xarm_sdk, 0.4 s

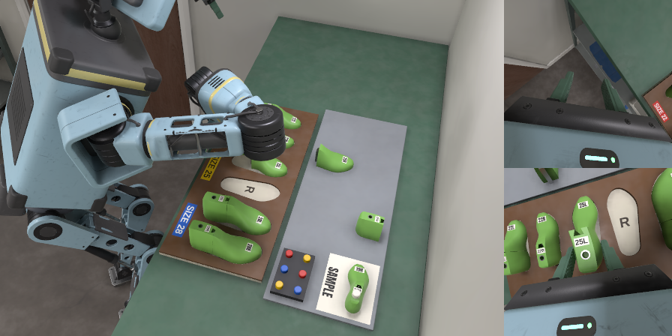R 405 -176 90, 39 -33 -86, -65 -76 0, 47. L 520 347 188, 42 0 -91, 0 -100 0, 53. Base. Camera 50 -1114 1099, 25 62 -74, 92 -38 0
right.set_servo_cartesian([404.8, -176.0, 90.1, -179.9, -30.6, -40.3])
right.set_gripper_position(362)
left.set_servo_cartesian([520.3, 346.7, 188.0, -179.8, -24.8, 0.1])
left.set_gripper_position(409)
base.move(0.0, 0.0, 0.0)

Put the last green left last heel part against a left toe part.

right.set_servo_cartesian([405.6, -177.2, 52.5, -179.9, -30.7, -40.3])
right.set_gripper_position(285)
left.set_servo_cartesian([520.3, 346.4, 188.3, -179.8, -24.8, 0.1])
base.move(0.0, -0.2, 0.0)
